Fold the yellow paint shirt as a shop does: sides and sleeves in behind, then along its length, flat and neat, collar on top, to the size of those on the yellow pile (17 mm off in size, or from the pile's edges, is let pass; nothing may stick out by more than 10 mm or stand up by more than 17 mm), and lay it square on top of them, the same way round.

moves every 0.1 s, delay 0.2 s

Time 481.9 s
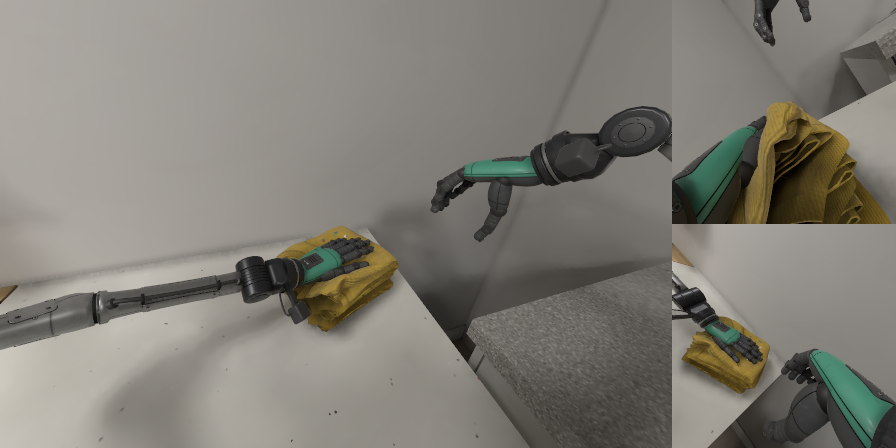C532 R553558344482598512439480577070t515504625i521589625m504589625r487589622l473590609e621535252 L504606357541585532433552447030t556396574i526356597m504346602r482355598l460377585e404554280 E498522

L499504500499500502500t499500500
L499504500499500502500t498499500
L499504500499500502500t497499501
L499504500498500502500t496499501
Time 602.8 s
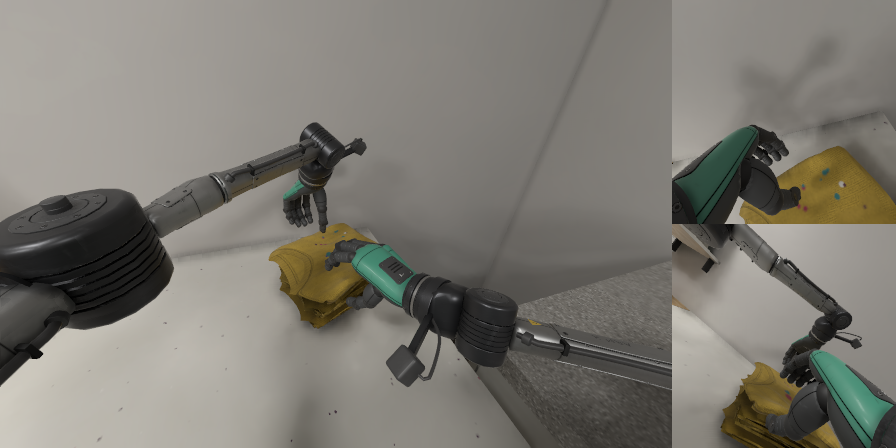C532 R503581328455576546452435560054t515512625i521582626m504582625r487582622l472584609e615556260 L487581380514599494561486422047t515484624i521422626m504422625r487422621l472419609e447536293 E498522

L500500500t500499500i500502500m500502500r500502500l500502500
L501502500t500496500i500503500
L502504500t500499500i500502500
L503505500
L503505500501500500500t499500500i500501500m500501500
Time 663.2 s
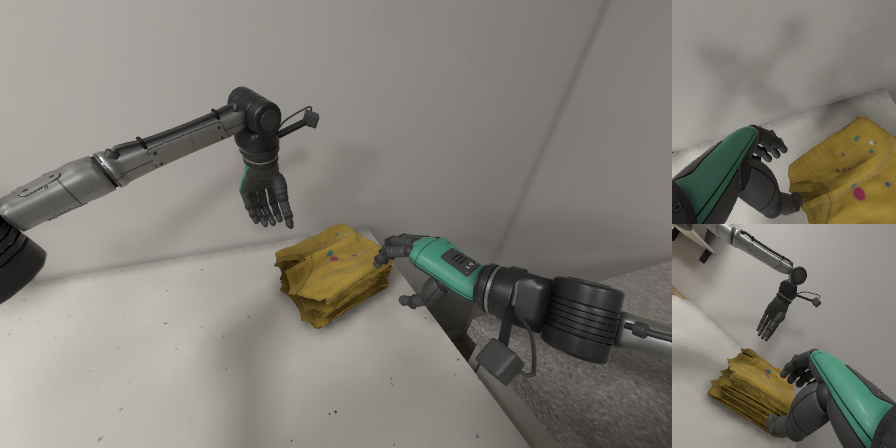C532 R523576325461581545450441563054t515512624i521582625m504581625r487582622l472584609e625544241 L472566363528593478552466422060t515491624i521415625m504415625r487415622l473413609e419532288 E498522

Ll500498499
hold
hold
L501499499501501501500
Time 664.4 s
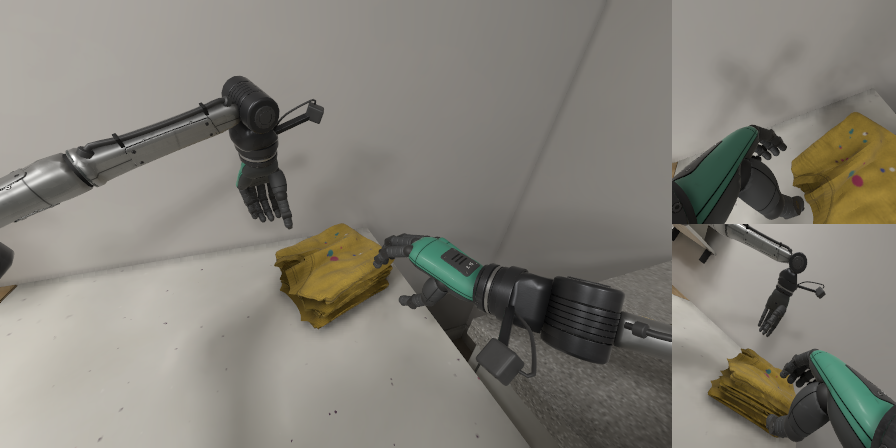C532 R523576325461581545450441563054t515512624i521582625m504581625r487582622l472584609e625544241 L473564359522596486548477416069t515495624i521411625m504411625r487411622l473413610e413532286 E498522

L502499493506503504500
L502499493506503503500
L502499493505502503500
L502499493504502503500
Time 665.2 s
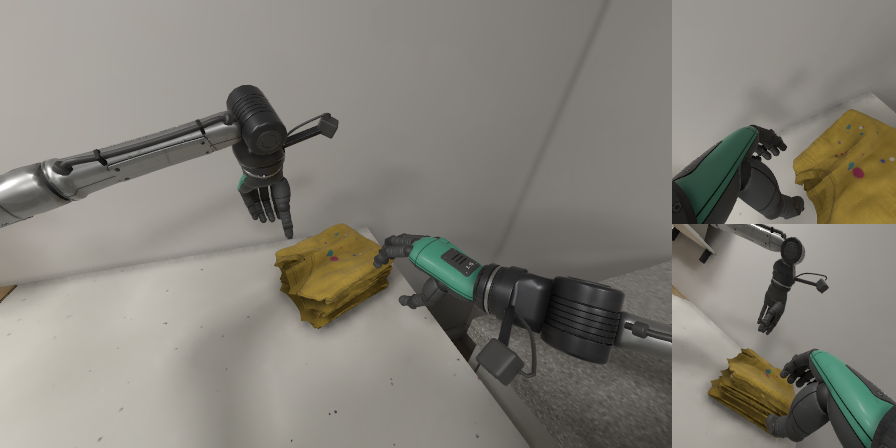C532 R523576325461581545450441563054t515512624i521582625m504581625r487582622l472584609e625544241 L474564354513599499544493411069t515495624i521411625m504411625r487411622l473413610e409532284 E498522

hold
hold
hold
L503502500499499499500
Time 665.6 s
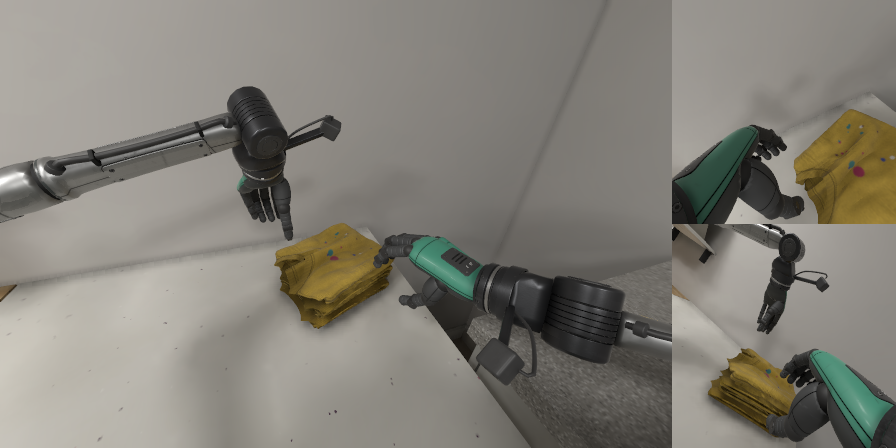C532 R523575325461581545450441563054t515512624i521582625m504581625r487582622l472584609e625544241 L474564353512599500544495410069t515495624i521411625m504411625r487411622l473413610e408530284 E498522

L506504500497498499500
L509505500495498499500
L511506501495497498500
L513507501494497497500
L513507501494496497500
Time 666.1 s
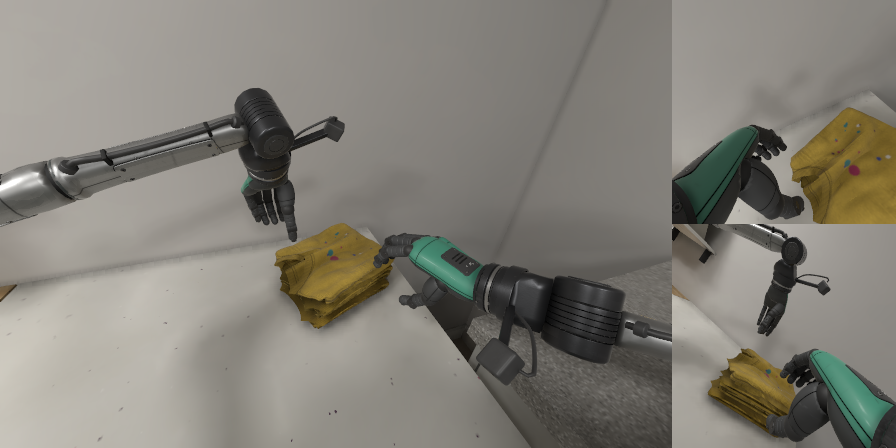C532 R523575325461581545450441563054t515512624i521582625m504581625r487582622l472584609e625544241 L477566353514599495547489412069t515495624i521411625m504411625r487411622l473413610e412531286 E498522

L513507501493496498500
L514508500493496498500
L515508500493496497500
L515509501493496497500
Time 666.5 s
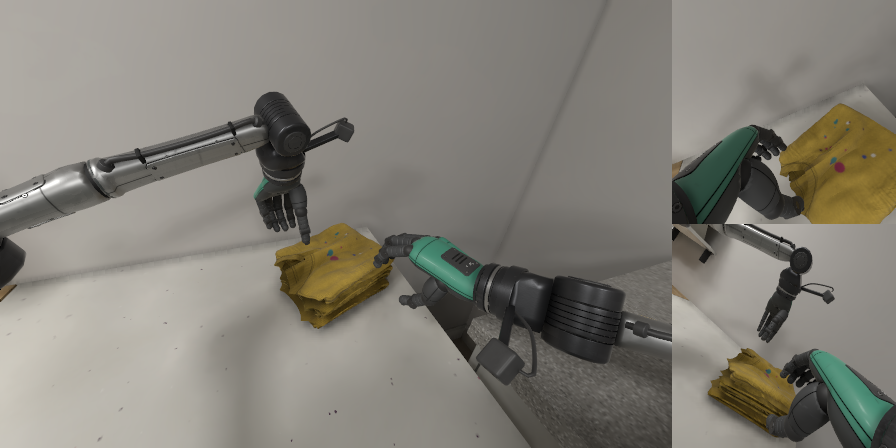C532 R523575325461581545450441563054t515512624i521582625m504581625r487582622l472584609e625544241 L482568353517598487550480416069t515495624i521411625m504411625r487411622l473413610e419532288 E498522

L514508501493496497500
L513508501494496497500
L512507500494496498500
L511507500495497498500
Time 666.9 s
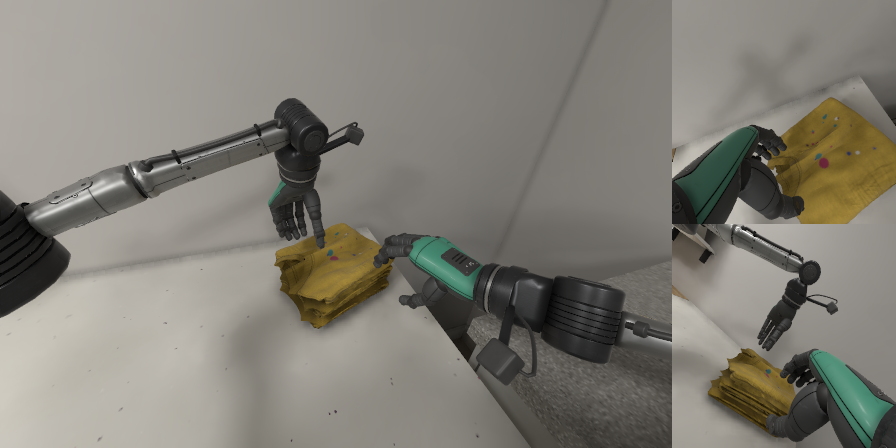C532 R523575325461581545450441563054t515512624i521582625m504581625r487582622l472584609e625544241 L488572353522595478554469422069t515495624i521411625m504411625r487411622l473413610e426534291 E498522

L510505500495497498500
L508504501496498498500
L504502500
hold
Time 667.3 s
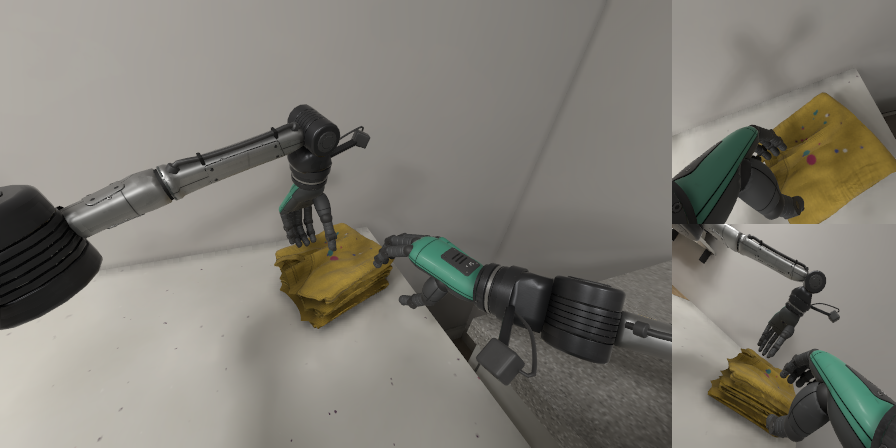C532 R523575325461581545450441563054t515512624i521582625m504581625r487582622l472584609e625544241 L493575353527592472557461427069t515495624i521411625m504411625r487411622l473413610e431535292 E498522

hold
L500499500
L500500500
L500502500500499500500
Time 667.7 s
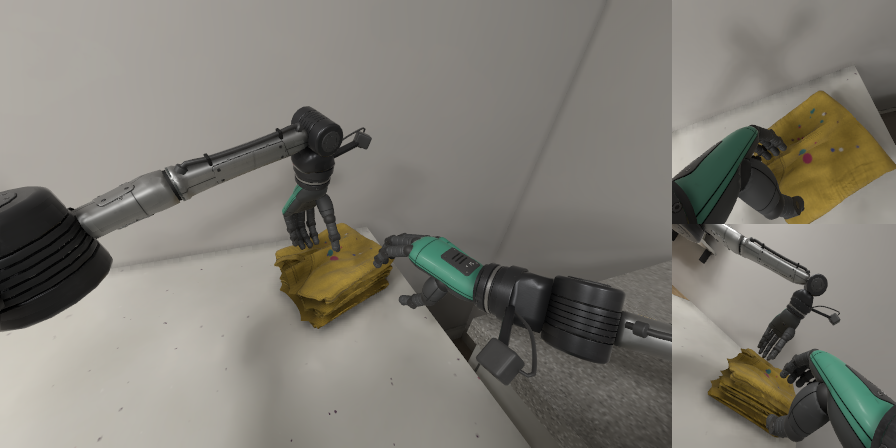C532 R523575325461581545450441563054t515512624i521582625m504581625r487582622l472584609e625544241 L494575353527592471556461427069t515495624i521411625m504411625r487411622l473413610e431535292 E498522

L500504500
L500506501
L500506500
L500506500
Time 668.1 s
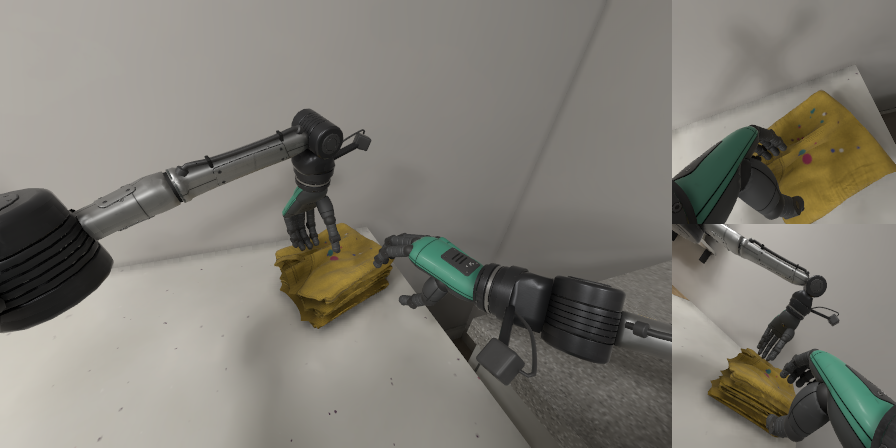C532 R523575325461581545450441563054t515512624i521582625m504581625r487582622l472584609e625544241 L494576353527592472557461428069t515495624i521411625m504411625r487411622l473413610e431536292 E498522

L500506500
L500506500
L500505499
L499505500
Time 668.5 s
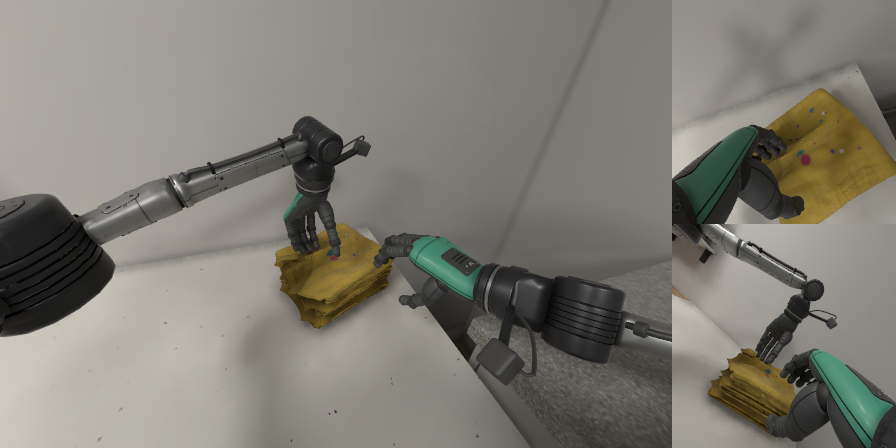C532 R523575325461581545450441563054t515512624i521582625m504581625r487582622l472584609e625544241 L494579353527592471557461428069t515495624i521411625m504411625r487411622l473413610e431537292 E498522

L499506500
L499506501
L500505501e500499500
L499505501
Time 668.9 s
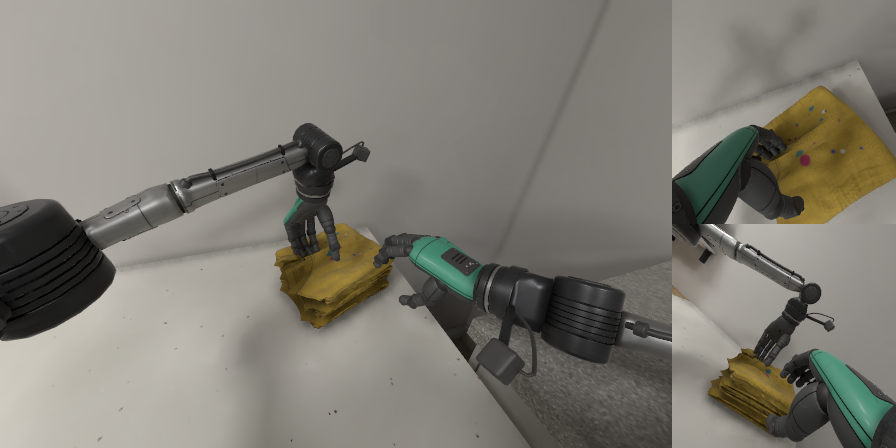C532 R523575325461581545450441563054t515512624i521582625m504581625r487582622l472584609e625544241 L494582353527592472557461428069t515495624i521411625m504411625r487411622l473413610e431539292 E498522

L499504500
L498504501
L498503502
L498502503
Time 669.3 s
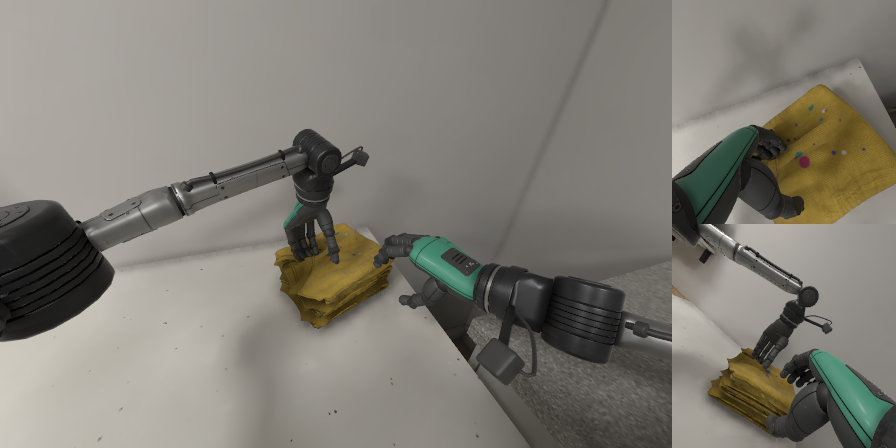C532 R523575325461581545450441563054t515512624i521582625m504581625r487582622l472584609e625544241 L493584354527592472557461428069t515495624i521411625m504411625r487411622l473413610e431539292 E498522

L498501502
L499500501
hold
hold
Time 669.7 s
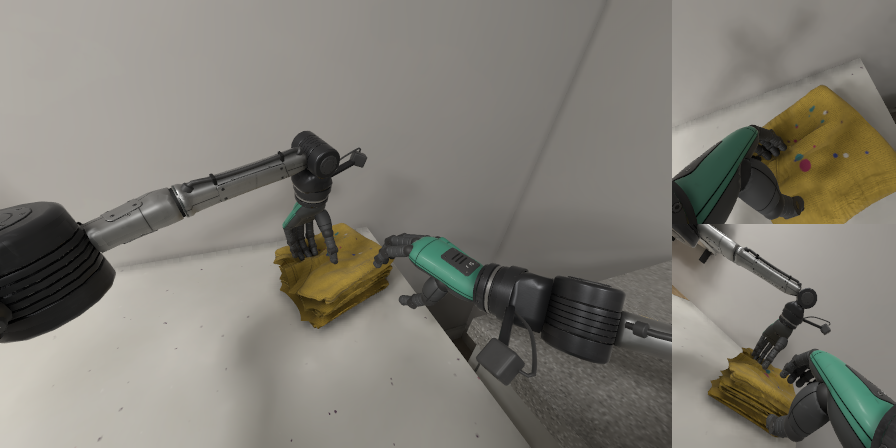C532 R523576325461581545450441563054t515512624i521582625m504581625r487582622l472584609e625544241 L492584355527592472557461428068t515495624i521411625m504412625r487411622l473413610e431539292 E498522

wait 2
L500498500m500499500
L499496500
L499493500m500498500
L500490500m500499500
L500488500
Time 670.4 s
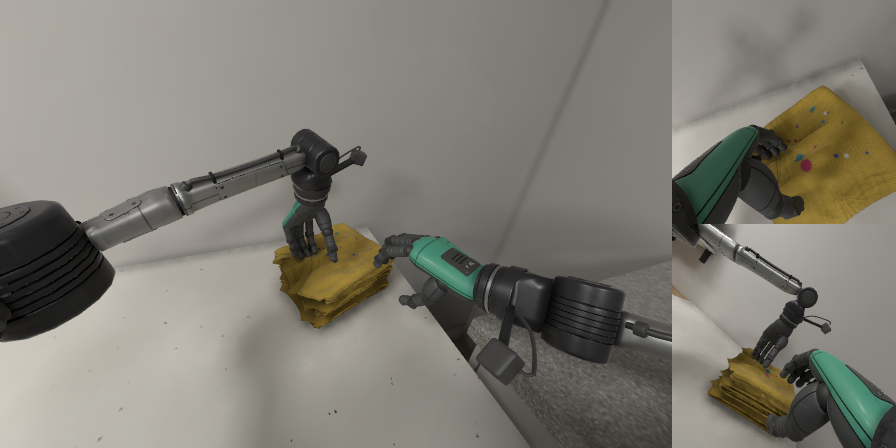C532 R523576325461581545450441563054t515512624i521582625m504581625r487582622l472584609e625544241 L492583355527592472557461428069t515495624i521411625m504411625r487411622l473413610e431538292 E498522

L500486500m500501500
L500485500
L501485500
L504487502
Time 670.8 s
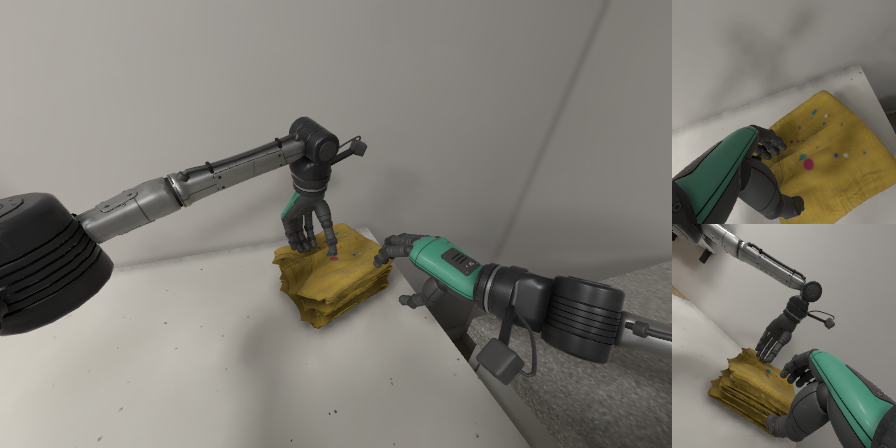C532 R523575325461581545450441563054t515512624i521582625m504581625r487582622l472584609e625544241 L492577355527592472557461428069t515495624i521411625m504411625r487411622l473413610e431536292 E498522

L508489504
L512492507
L515494509
L516496510
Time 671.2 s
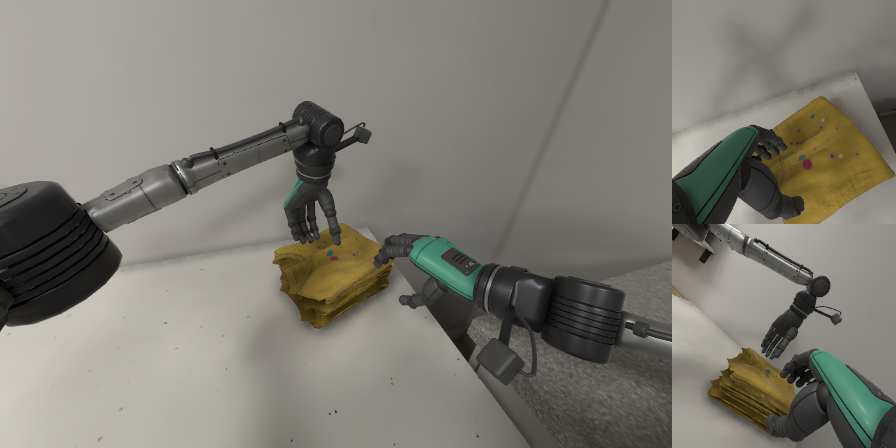C532 R523575325461581545450441563054t515512624i521582625m504581625r487582622l472584609e625544241 L495573356527592471557461428069t515495624i521411625m504411625r487411622l473413610e436534292 E498522

L516498510
L514499509
L512499508
L507499505
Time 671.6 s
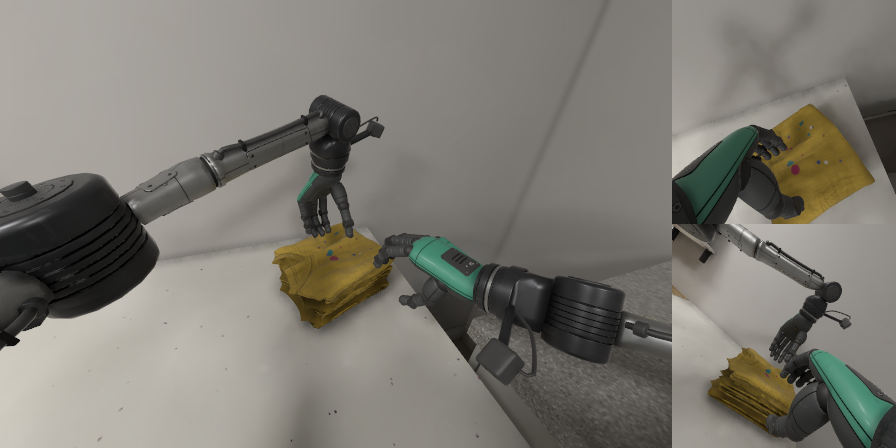C532 R523576325461581545450441563054t515512624i521582625m504581625r487582622l472584609e625544241 L501572360527592471557460428069t515495624i521411625m504411625r487411622l473413610e446532293 E498522

hold
hold
hold
hold
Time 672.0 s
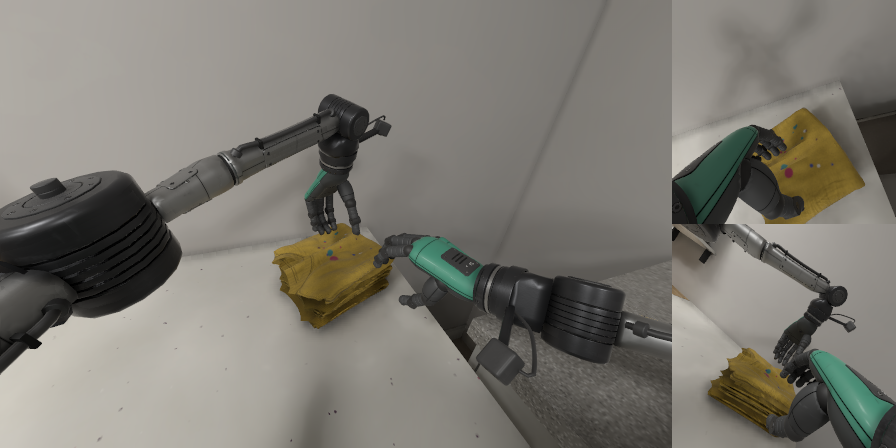C532 R523575325461581545450441563054t515512624i521582625m504581625r487582622l472584609e625544241 L503572362527592471557461428069t515495624i521411625m504411625r487411622l473413610e450532292 E498522

L500501499
L500503499
L500504500
L500505500
L500506500
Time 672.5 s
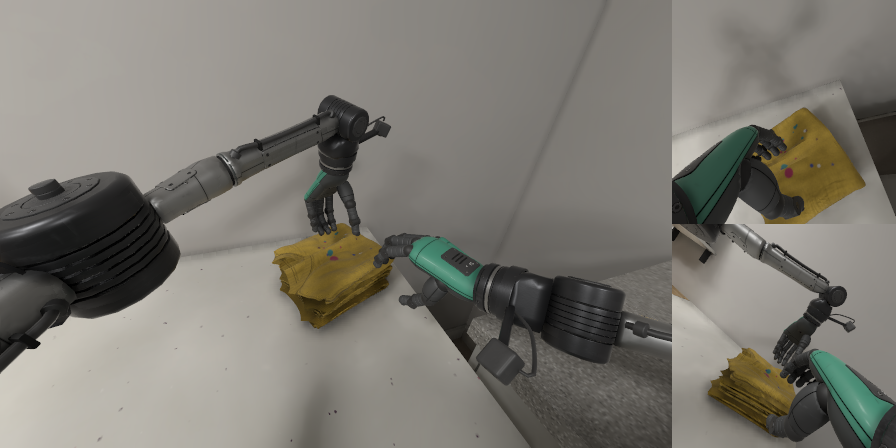C532 R523576325461581545450441563054t515512624i521582625m504581625r487582622l472584609e625544241 L503573361527592471557461428069t515495624i521411625m504411625r487411622l473413610e449533292 E498522

L499506500
L499505500
L499505500
L500506500
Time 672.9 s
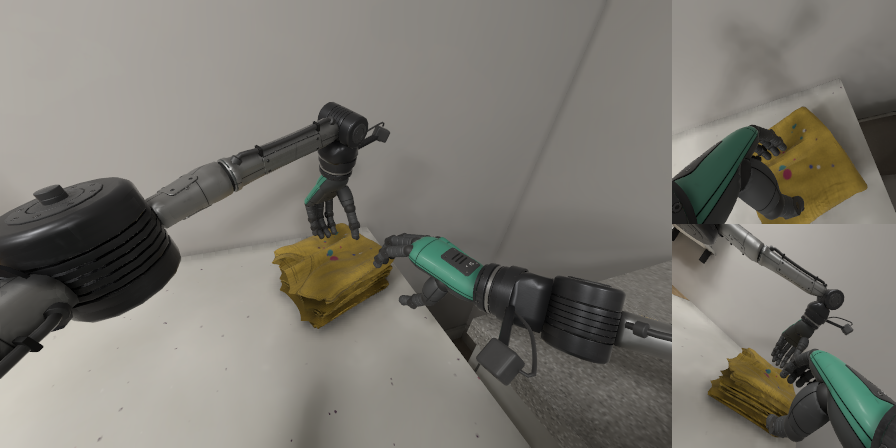C532 R523576325461581545450441563054t515512624i521582625m504581625r487582622l472584609e625544241 L503575362527592471557461428069t515495624i521411625m504411625r487411622l473413610e449534293 E498522

L500506500
L500506500
L500506500
L500506500
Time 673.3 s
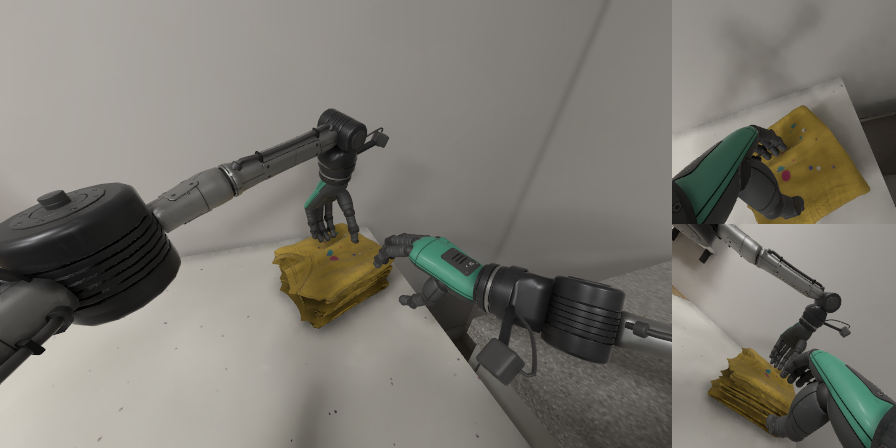C532 R523576325461581545450441563054t515512624i521582625m504581625r487582622l472584609e625544241 L503578362527592471557461428069t515495624i521411625m504411625r487411622l473413610e448535293 E498522

L499505500e499499501
L499505500
L500505500
L500506500
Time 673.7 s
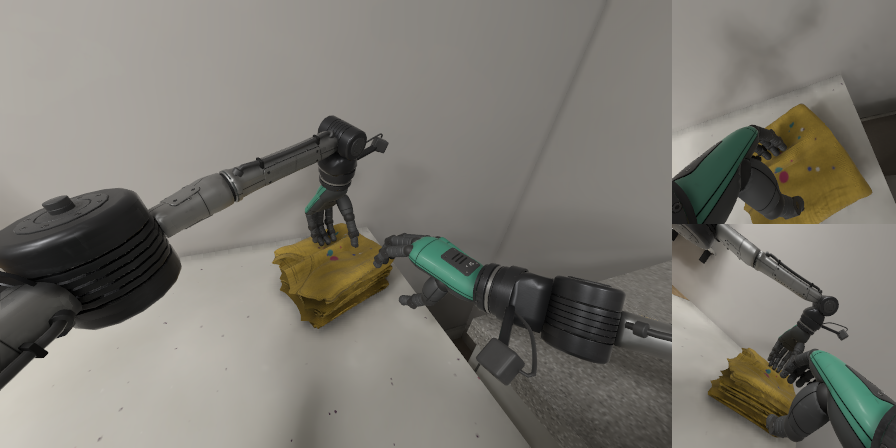C532 R523575325461581545450441563054t515512624i521582625m504581625r487582622l472584609e625544241 L503580362527592471557461428069t515495624i521411625m504411625r487411622l473413610e448535293 E498522

L500506500
L499506500
L499505500
L499504500
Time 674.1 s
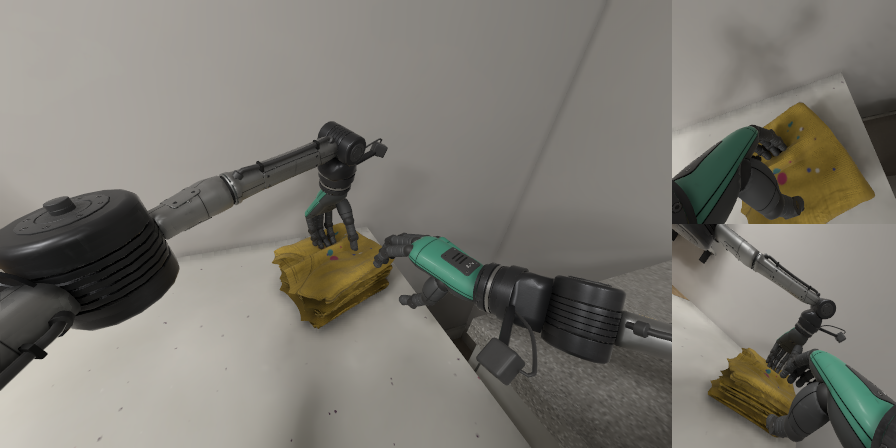C532 R523575325461581545450441563054t515512624i521582625m504581625r487582622l472584609e625544241 L503582362527592471557461428069t515495624i521411625m504411625r487411622l473413610e448537293 E498522

L499503501
L498503502
L497502503
L497501503m500499500
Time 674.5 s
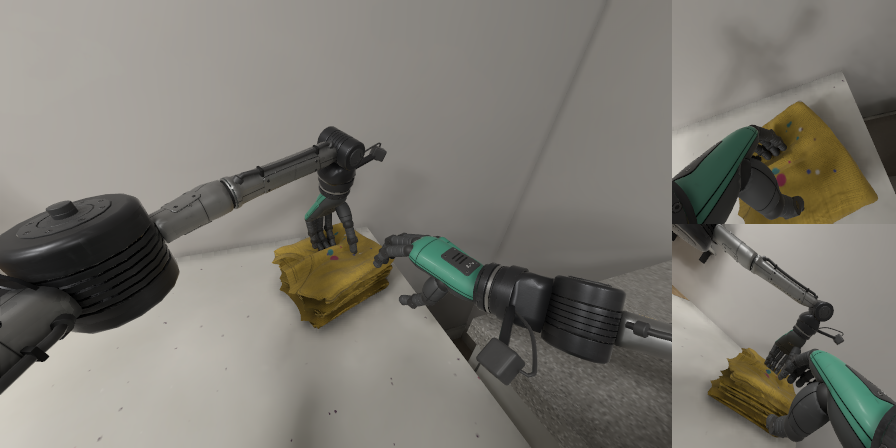C532 R523575325461581545450441563054t515512624i521582625m504581625r487582622l472584609e625544241 L503584362527592472557461428068t515495624i521412625m504412625r487411622l473413610e448537293 E498522

L497500503
L498500503m500498500
L498500503i500498500
hold
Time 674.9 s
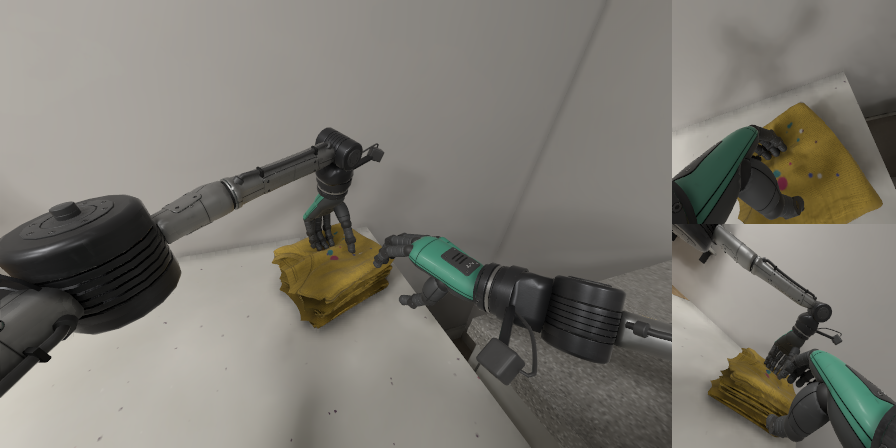C532 R523575325461580545450441563054t515512624i521582625m504581625r487582622l472584609e625544241 L501584364527592472557461428068t515495624i521413625m504412625r487411622l473413610e448537293 E498522

L499501501i500497500m500498500r501500499
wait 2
Lm500498501r500499500
hold
Lm499497500
L499499501i501497499
L499497501
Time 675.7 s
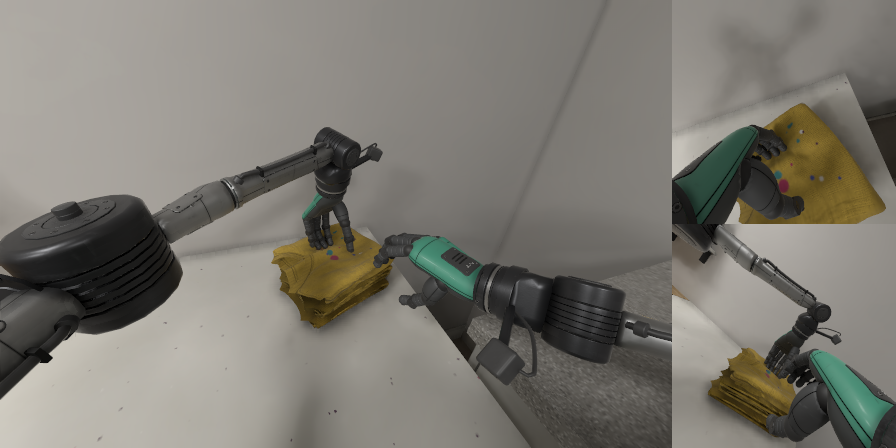C532 R523575325461580545450441563054t515512624i521582625m504581625r487582622l472584609e625544241 L501584364527592472557461428068t515495624i521412626m504412625r488411621l473413610e448538293 E498522

L499494501
L500491501i500498500
L500489500i500500501m501500500
L501487499i499502501m501502500
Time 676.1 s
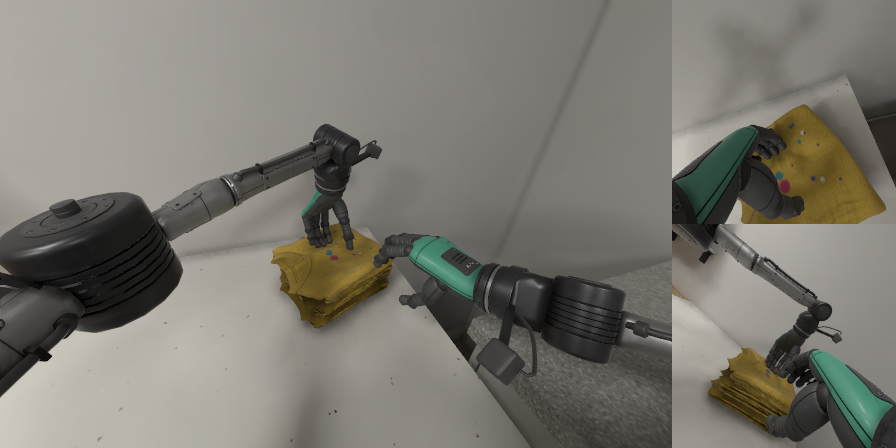C532 R523575325461581545450441563054t515512624i521582625m504581625r487582622l472584609e625544241 L501582365527592472557461428071t515495624i522409625m503409625r488410621l473412610e449536293 E498522

L500485500
L500482500
L498483500
L495486499
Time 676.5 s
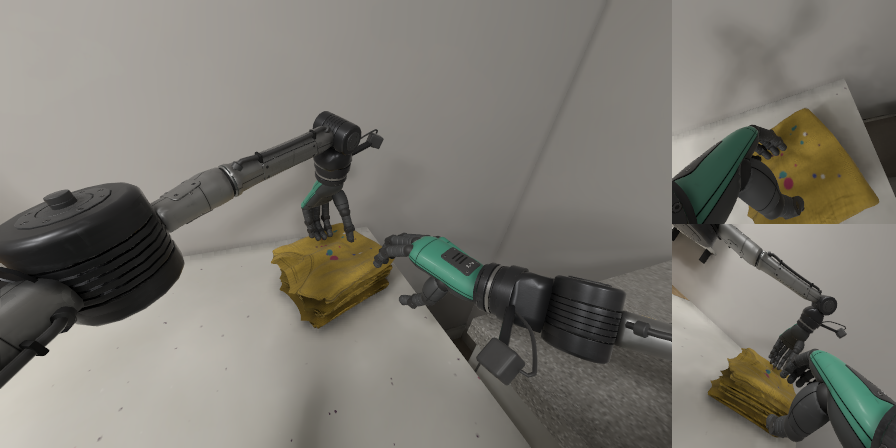C532 R523575325461581545450441563054t515512624i521582625m504581625r487582622l472584609e625544241 L501576365527592471557461428069t515495624i521411626m504411625r488410621l473412610e450534293 E498522

L491488499
L488488499
L485488499
L483488499
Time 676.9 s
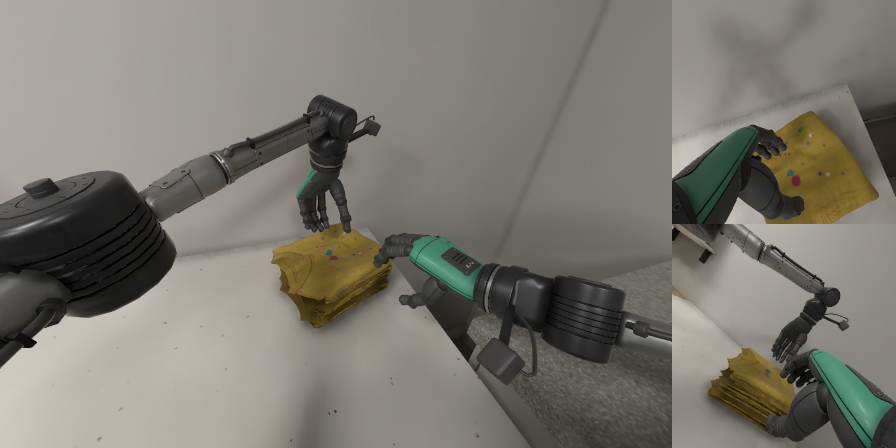C532 R523575325461581545450441563054t515512624i521582625m504581625r487582622l472584609e625544241 L498571364527592472557461428069t515495624i521411626m504411625r488410621l473412610e447532292 E498522

L481489498501501500500
L479491498e477495498
L477493498502502499500
L477493498502502499500
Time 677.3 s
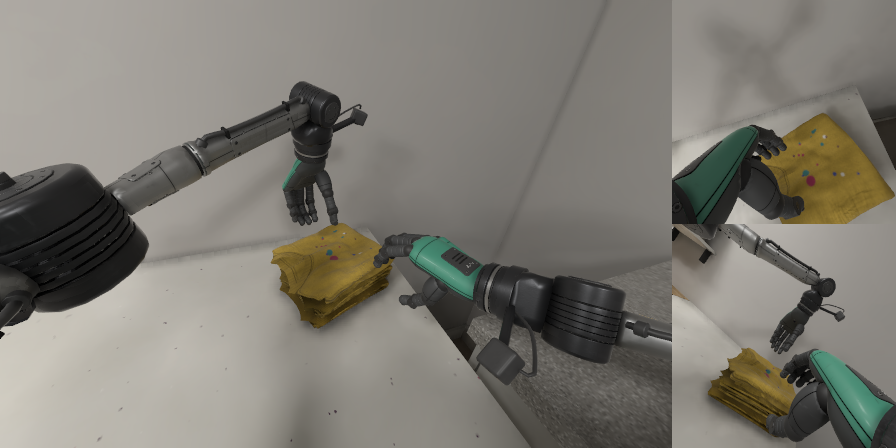C532 R523575325461580545450441563054t515512624i521582625m504581625r487582622l472584609e625544241 L490567364527592472556462427069t515495624i521411626m504411625r488410621l473412610e439530292 E498522

L477495497502503499500
L477495498502503499500
L477496498502502498500
L479497498502502498500
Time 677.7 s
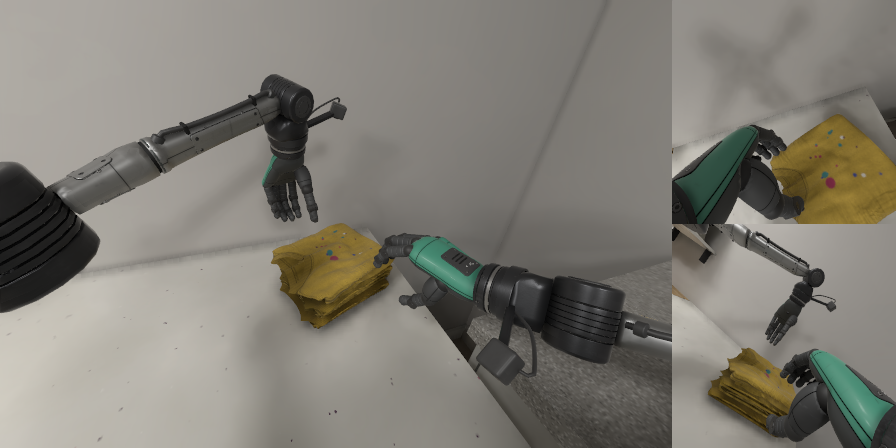C532 R523576325461581545450441563054t515512624i521582625m504581625r487582622l472584609e625544241 L481565363527593474553463424069t515495624i521411626m504411625r488410621l473412610e428530291 E498522

L481498498502502499500
L483499499502502499500
L487499499
hold
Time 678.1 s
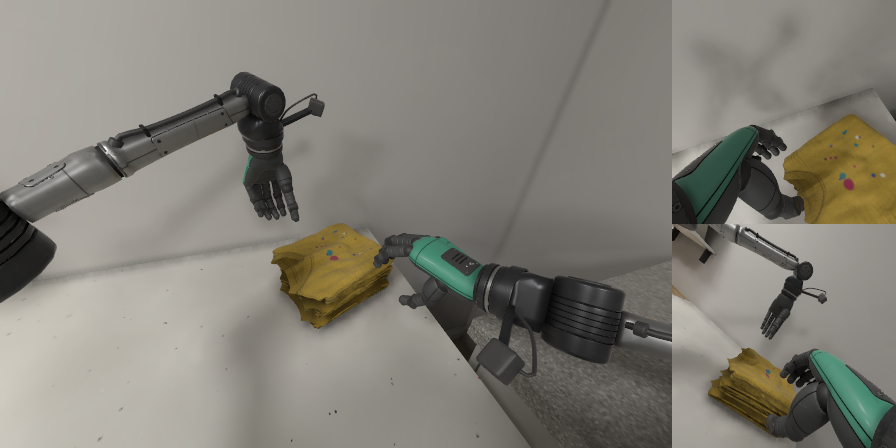C532 R523575325461581545450441563054t515512624i521582625m504581625r487582622l472584609e625544241 L473564363529593477550465421069t515495624i521411626m504411625r488410621l473412610e420532289 E498522

hold
hold
L500500500
Lt500502500i500498500m500498500r499498500l499495498
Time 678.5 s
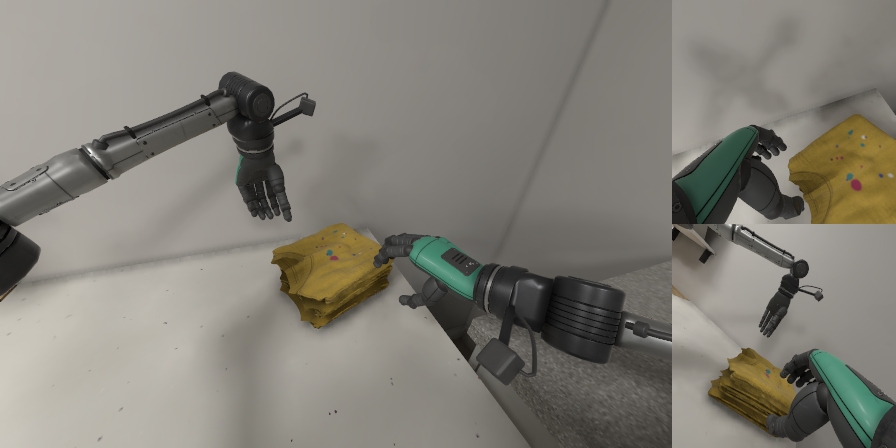C532 R523575325461581545450441563054t515512624i521582625m504581625r487582622l472584609e625544241 L471564363529593477550465421069t515495624i521411626m504411625r488410621l473412610e418532288 E498522

L502501499501500501500
L505503499502500502500t500502500
L509505498503499503500t500503500i500498500m500498500r500498500l499494498
L510505498503499503500e503497501
L512506497503499503500t500503500i500497500m500497500r500497500l499494498
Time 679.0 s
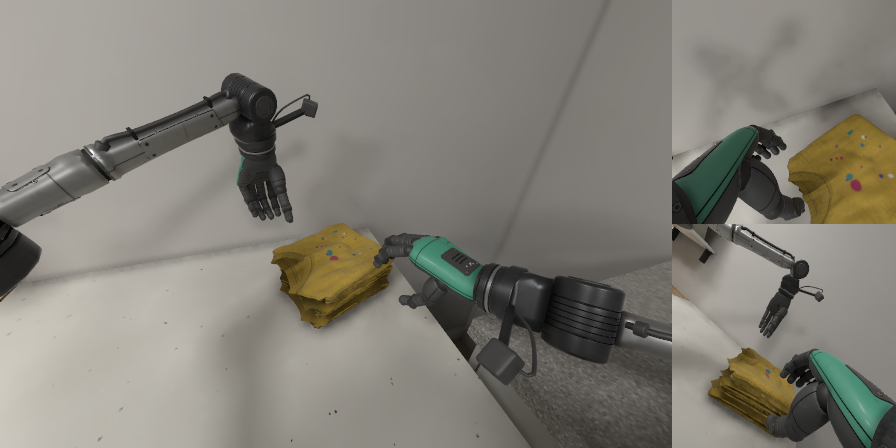C532 R523575325461581545450441563054t515512624i521582625m504581625r487582622l472584609e625544241 L473565362527594479551468420074t515497624i521409626m504409625r487408621l473410609e419532288 E498522

L512506497504499504500
L513507497504498505500t500503500i500497500m500497500r500497500l500497499
L514508497505498505500l500499499
L515509497505499505500t500503500i500497500m500497500r500497500l500497499
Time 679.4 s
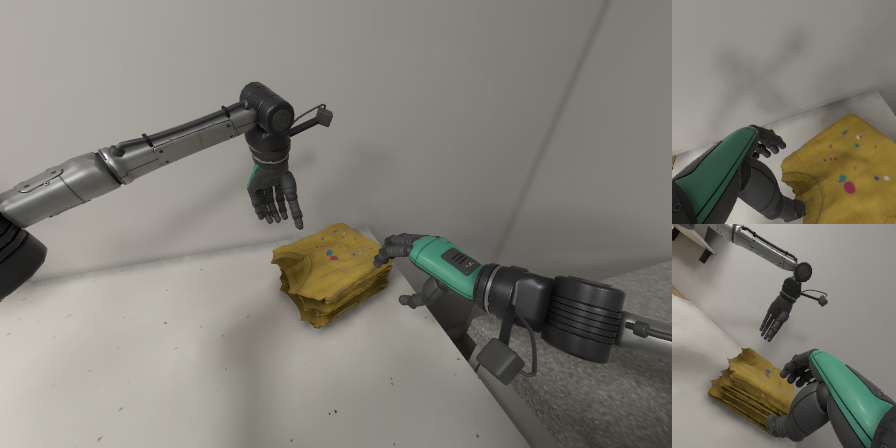C532 R523575325461581545450441563054t515512624i521582625m504581625r487582622l472584609e625544241 L477567362522596484554474420079t515500624i521406626m504406625r487405621l472404607e421532289 E498522

L516509497505499505500l500498499
L516509497505498505500t500503500i500497500m500496500r500497500l500495498
L516509496505498505500m500498500
L515509496504499505500t500503500i500497500m500496500r500497500l499496498
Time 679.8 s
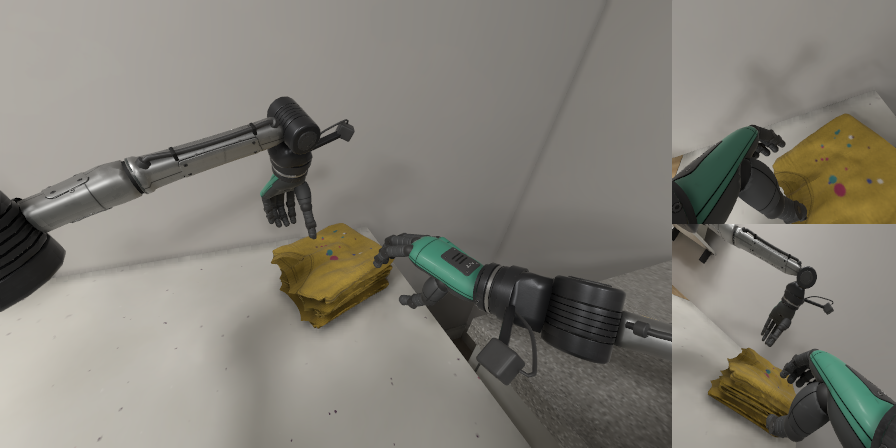C532 R523575325461581545450441563054t515512624i521582625m504581625r487582622l472584609e625544241 L483571361516598491557483420086t515504624i521403626m504403625r487402621l473404606e425532290 E498522

L515508497504499505500m500498500
L514508497505498505500t501503500i500497500m500497500r500496500l500498499
L514508497505498505500r501498500
L512507497504499504500t500503499i500498499m500496500r501497500l500498499
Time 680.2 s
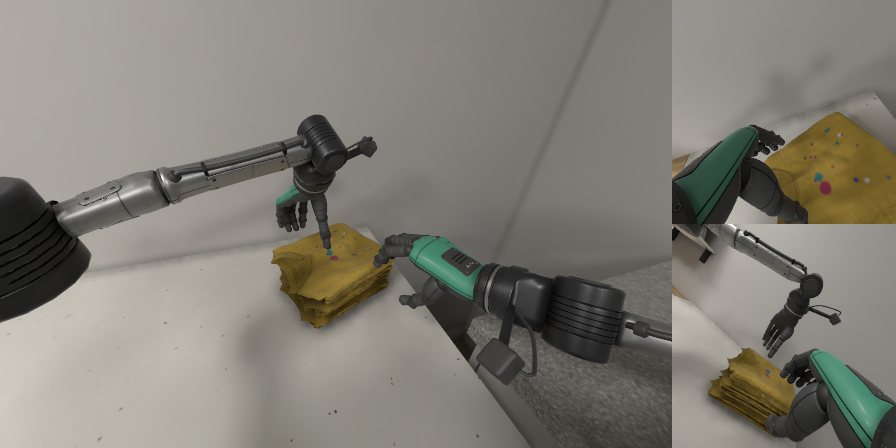C532 R523575325461581545450441563054t515512624i521582625m504581625r487582622l472584609e625544241 L489575360509600497560493420093t514507624i521399626m504399625r487399621l472399604e430533292 E498522

L511506498503499504500m500498500r500498500
L510505498503499503500t500503499i500495499m500497500r500496500l500498499e510499501
L508504498503499503500l500498499e510497501
L505502499m500498500r500499500
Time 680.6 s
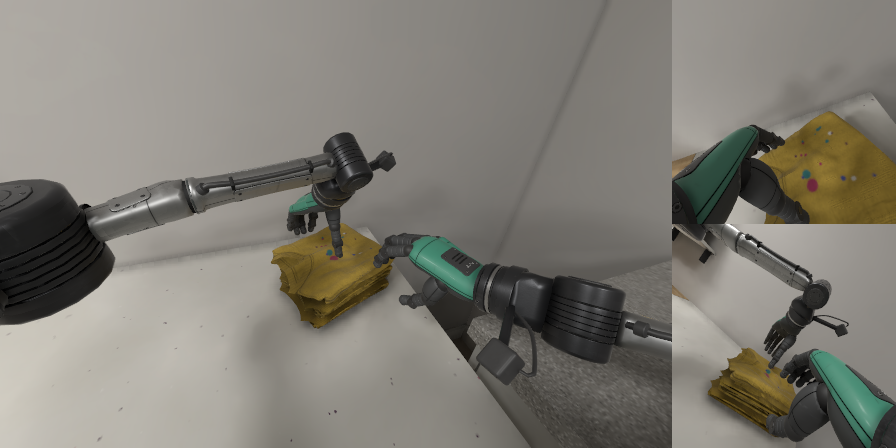C532 R523575325461581545450441563054t515512624i521582625m504581625r487582622l472584609e625544241 L494578359503600503562501421096t515510623i521400626m504396625r488395621l472397603e435534292 E498522

hold
hold
hold
hold
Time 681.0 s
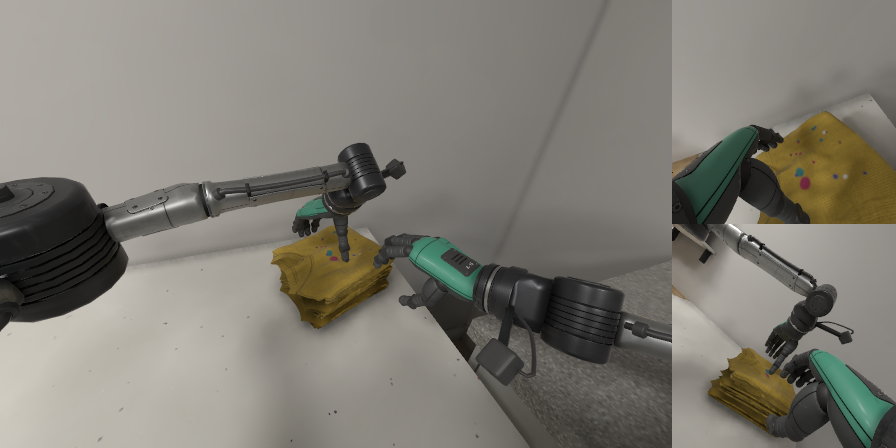C532 R523576325461581545450441563054t515512624i521582625m504581625r487582622l472584609e625544241 L495579359501600505562504422096t515512623i521394624m504394625r488393621l472396602e437533292 E498522

L500501499
L500503499
L500505500
L500506500
L500506499
